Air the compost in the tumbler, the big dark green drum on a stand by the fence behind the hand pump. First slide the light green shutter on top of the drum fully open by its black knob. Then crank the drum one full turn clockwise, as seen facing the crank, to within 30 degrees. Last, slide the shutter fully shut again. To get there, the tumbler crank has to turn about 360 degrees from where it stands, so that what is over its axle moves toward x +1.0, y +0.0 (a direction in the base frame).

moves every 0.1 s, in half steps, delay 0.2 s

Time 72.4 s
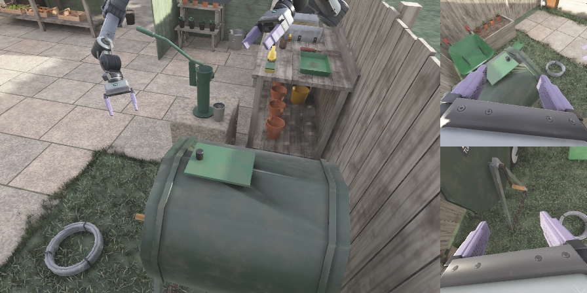C542 R405666480527576440405511471094e376597595 L532575450438552441450532580094e622571538

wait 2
R503498497
R510494491499500497500
R517492485500498496500e495500485
R521488480500498496500e490498477
R523484475500498496500e491498475
R530482473499496493500e491498468
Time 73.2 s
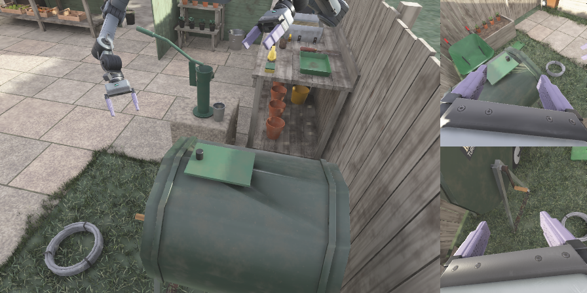C542 R408664477529575440405513471094e375597592 L532575450438552441450532580094e622571538

R535478471499494493500e491498464
R539476468500494494500e489496459
R542472465501496492500e486494454
R542470465501496492500e485490451
R541470467500494494500e486486449
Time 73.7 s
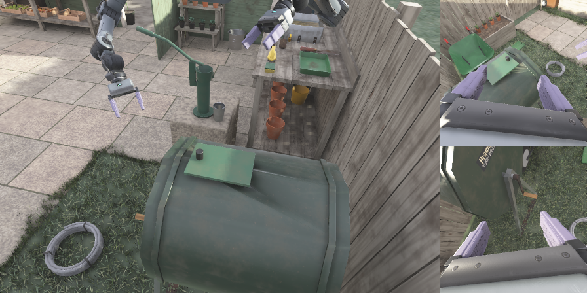C542 R418658469536572441408520467094e372596582 L532575450438552441450532580094e622571538

R541468467502494494500e486482445
R539468468505494493500e483480441
R535468471504494495500e481474441
R532468474505494498500e483470441
R527468476507496499500e483464441
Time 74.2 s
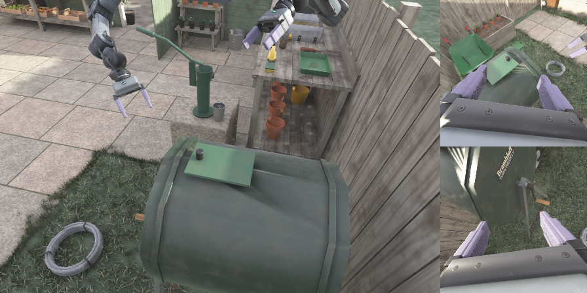C542 R429649460543572445411525463094e368591566 L532575450438552441450532580094e622571538

R518470477509498499500e481460441
R510474480508498501500e482454443
R503474482509500504500e483450446
R494474483510502506500e482446448
R483476484510504506500e483442452
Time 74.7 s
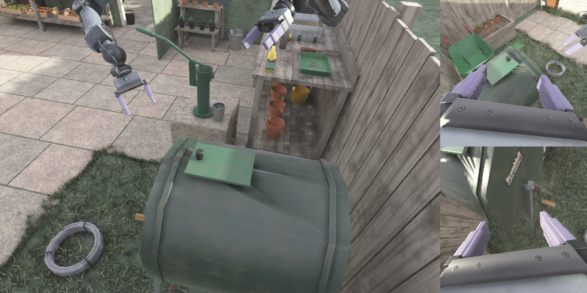C542 R433641454544576452411528463094e363580550 L532575450438552441450532580094e622571538

R474478485510506508500e484440459
R467478487511510511500e485436462
R460476488511512511500e486434466
R451474487509514510500e485432472
R442476488508516512500e487434478
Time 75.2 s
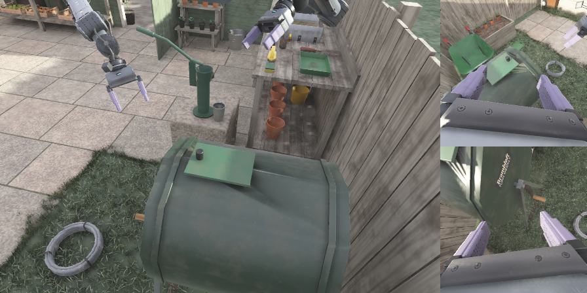C542 R426634450534584457407523473094e358563539 L532575450438552441450532580094e622571538

R437474490508516512500e490436481
R435472491508518512500e491434486
R430470491506520511500e490436492
R430468491504522510500e493444495
R431468496504522510500e494444498
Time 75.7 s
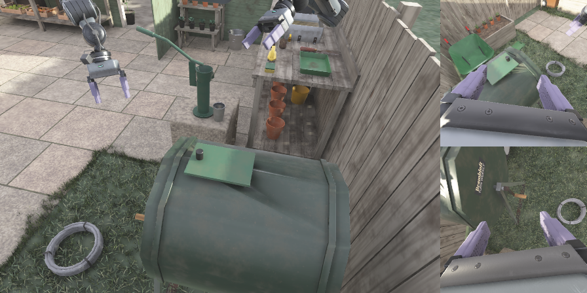C542 R408627447517589458401514490094e355544535 L532575450438552441450532580094e622571538

R432466497503522510500e496446500
R434468497503520510500e495452502
R437470501501520509500e497454503
R441470502501520507500e497458507
R447470503501518507500e498468506
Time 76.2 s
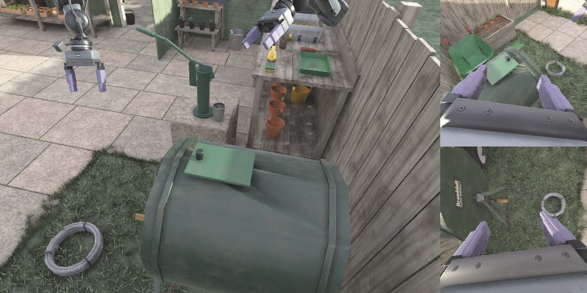C542 R389618446500591458401505511094e354530536 L532575450438552441450532580094e622571538

R452474502500516506500e500468504
R458478503500514504500e500470504
R466480504501512503500e500478506
R473482502499510502500e497484507
R481492503499506502500e497492507
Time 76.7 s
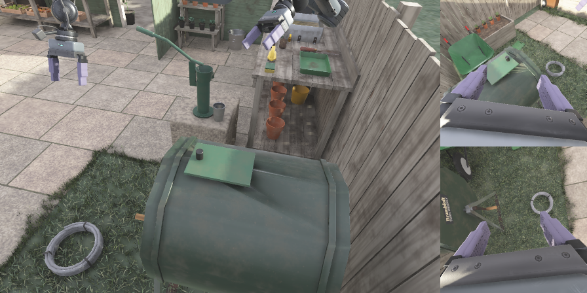C542 R377611447490591460403501526094e353522538 L532575450438552441450532580094e622571538

R489494500499504502500e499494504
R496498500e501498498
R498498499e500498500
Re503496497
hold
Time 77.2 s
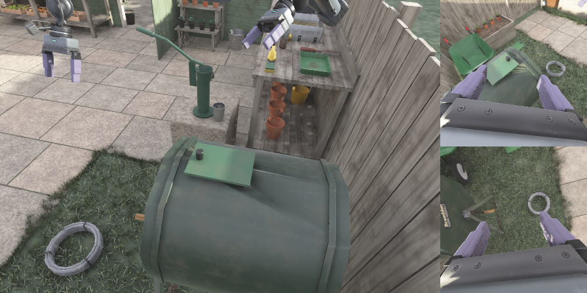C542 R374609447488591460404500529094e353521538 L532575450438552441450532580094e621571539

hold
B500501504
B500502513
B500504526
B500507538
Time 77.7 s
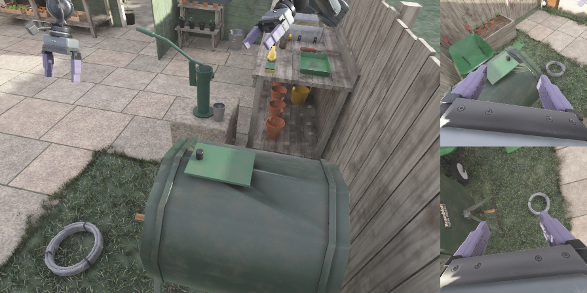C542 R376609445489591459404500527094e354520536 L535575450439552440449532579094e623571540

B500509549
B500511558
B501512566
B502513571
B503514574
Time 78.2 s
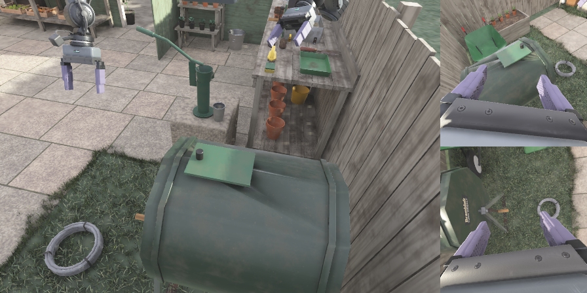C542 R409609424497591458400500508094e369520509 L563575461452552429434532568094e632571566

B504515575
B504514573
B505513569
B505512562
B505510554
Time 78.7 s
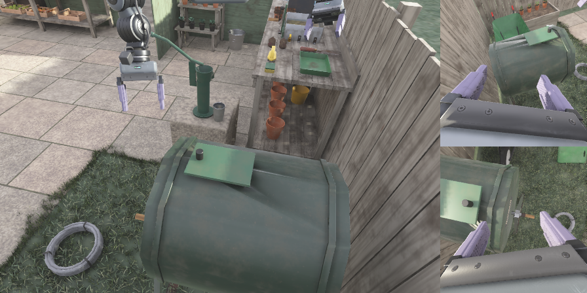C542 R461609404508591459402500480094e400520474 L599575482474552419418532547094e636571602

B504508544
B503505533
B502503520
B501501508
hold
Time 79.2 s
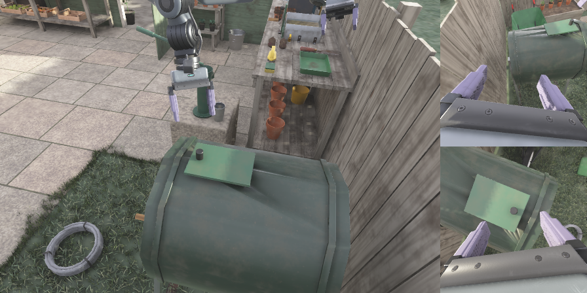C542 R491609399515591461406500465094e420520459 L616575497487552416412532534094e633571622

hold
hold
hold
hold
R500510500e500510500 L500510500e500510500
R500526500e500526500 L500526500e500526500
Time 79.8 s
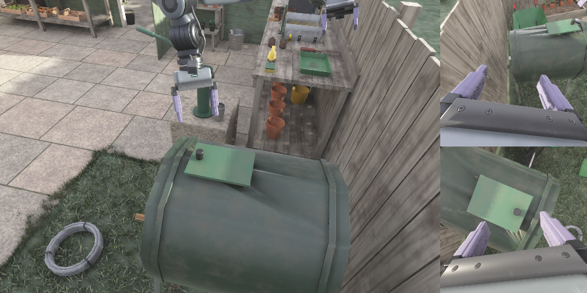C542 R491609399515591461406500465094e420520459 L616575497487552416411532533094e633571622

R499542502e500540500 L500540500e499540502
R500548500e501544498 L500548500e495546502
R500546500e501542498 L500548500e495544502
R500542500e500540500 L500542500e497542501
R500538500e500538500 L500538500e500538500
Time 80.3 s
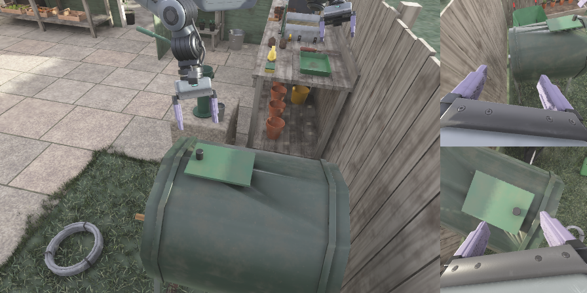C542 R492619399515591461406500465094e420530459 L616585497487552416411532533094e632582622

R500528500e499534502 L500530500e505532498
R500514500e499522502 Le508520497
L500502500
R501498498
hold
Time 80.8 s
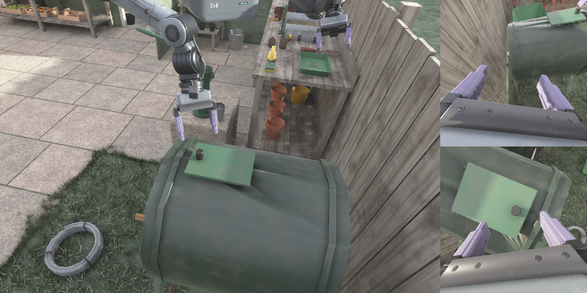C542 R491626399515591461406500465094e420537459 L616592497487552416411532533094e633588621

hold
R502520490500500500464
R504540480
R504550474
R505552472500500500460
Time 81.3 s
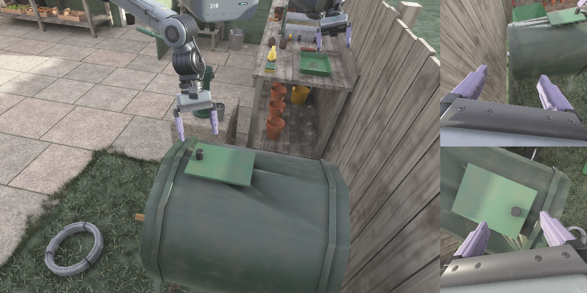C542 R492629397515591461406500465094e422539458 L616592497487552416411532533094e633588621

R503546475500500500460
R503536482500500500460
R501518492498500499469
R501504498
R498500499
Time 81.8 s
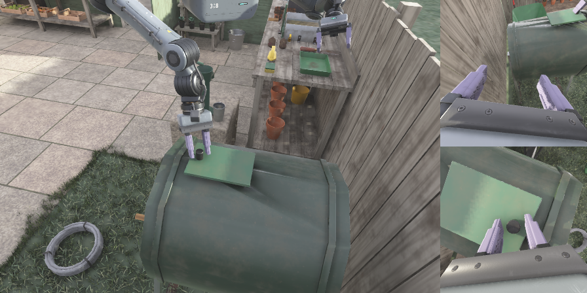C542 R493641391515591461406500465027e427545455 L616592497487552416411532533094e633588621

R498500499500500500490
R498500499500500500490
R501500498500500500490
R510500497
R524500494
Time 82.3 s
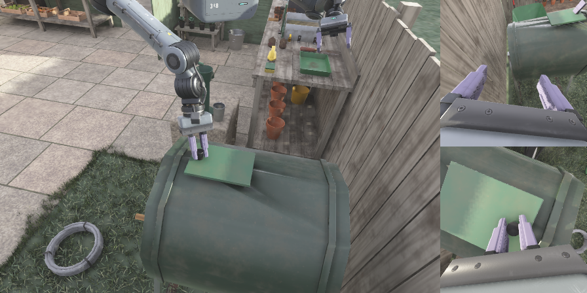C542 R493641391515591460406500465023e427545455 L616592497487552416411532533094e633588621

R553500487
R581500481
R601500478
R612500474e613504483
R618500474e618510489
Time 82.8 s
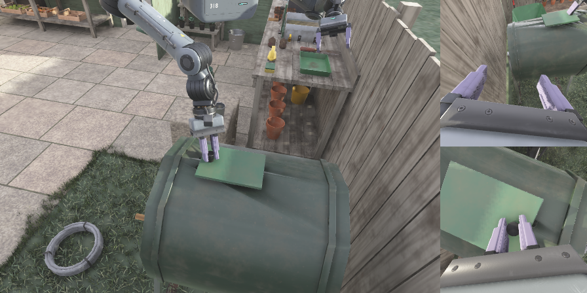C542 R506641388515591461406500465023e440546452 L616593497487552416411532533094e633588621

R618500474e619518498
R610500478
R599500479
R578500484
R556500490
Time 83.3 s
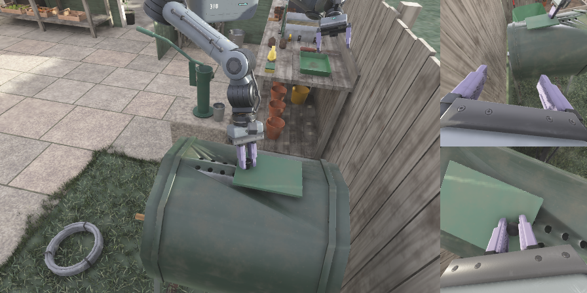C542 R534641382514591462406500465023e470550452 L616593497487552416411532533094e634588621

R532500496
R518500499
hold
hold
R513500499498500499536
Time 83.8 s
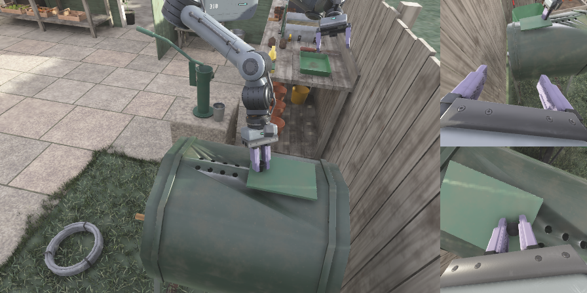C542 R539641381514591461406500465023e477552454 L615593497487552416411532534094e634589621

R511500500
R506500500
R504496500499502497500
R497474501499510497500
R494448500500518496500
R480438503501524492500
R458444509503530488500
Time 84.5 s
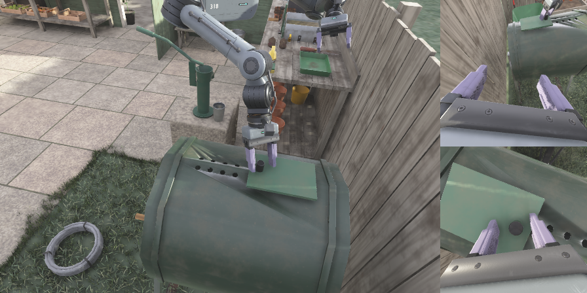C542 R540637381514591460405501470059e475549453 L616592497487552416411532533094e634589621

R428466514503532488500
R406488518503532488500
R396500518504534489500
R393502515504534489500e396494508
R392502512503532488500
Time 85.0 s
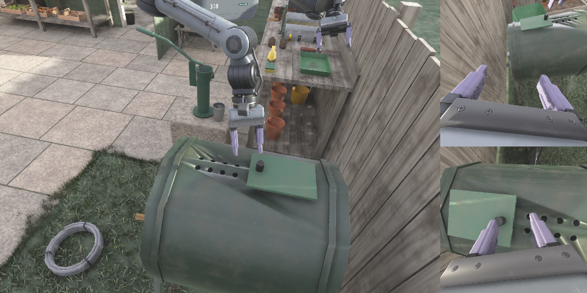C542 R522627384512590458401512499059e451544451 L616592497487552416411532534094e634589621

R390504512503532488500
R390506512504534489500
R392504512504534489500
R392504512503532488500
R392504512503534488500
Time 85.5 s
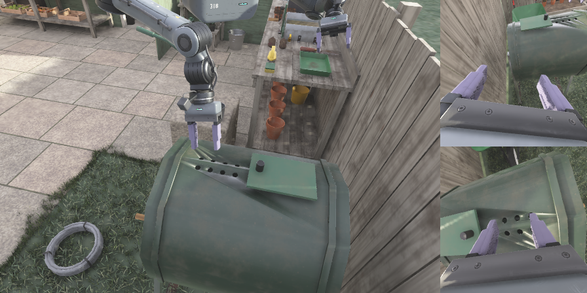C542 R492628388508590457408523530059e424545456 L616592497487552416411532534094e633589621

R392504512503534488500e426500539
R392504512503532488500e426504544
R392506512503532488500e432506546
R395512516504534489500e438512546
R402518514503536488500e447514546
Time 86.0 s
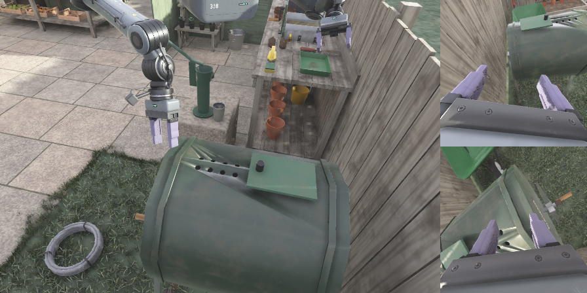C542 R461629391505590457425532558059e402546469 L616592497487552416411532534094e633588621

R409526517503536488500
R421536520503534488500
R429546521503534488500
R442558522503536488500
R452568524503536488500
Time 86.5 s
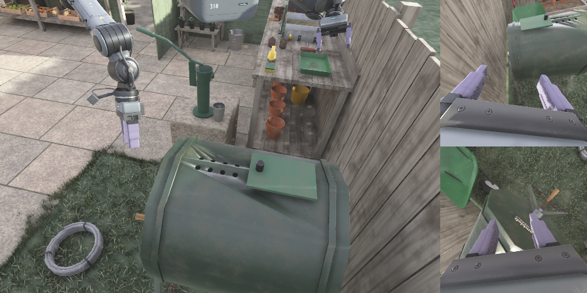C542 R436636396502591459453537580059e390550480 L616592497487552416411532533094e633589621

R464576526503534488500
R474584528503534488500
R484594530503536488500
R492600531503534488500
R498602532503532488500e522526478
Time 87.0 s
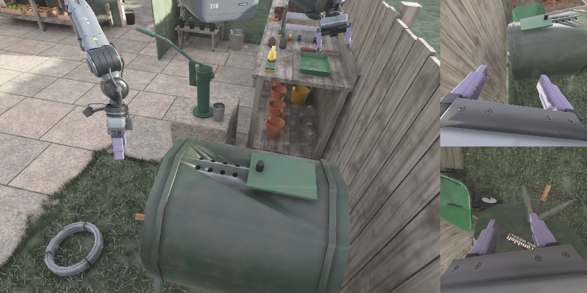C542 R425657403498592461487538592059e389556482 L616592497487552416411532533094e633588621

R499598530503532488500e524526477
R499582523502526490500
R499564519500520494500
R500534511500510496500
hold
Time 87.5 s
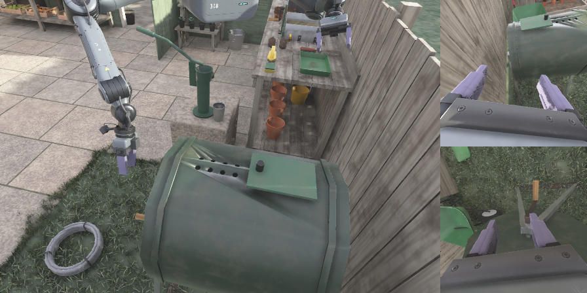C542 R424683411497593464517536592059e395563477 L616592497487552416411532533094e633588621

R498498499500500500500
R501498498
hold
R500504500 L500504500
R500514500e501512498 L500514500e499512502
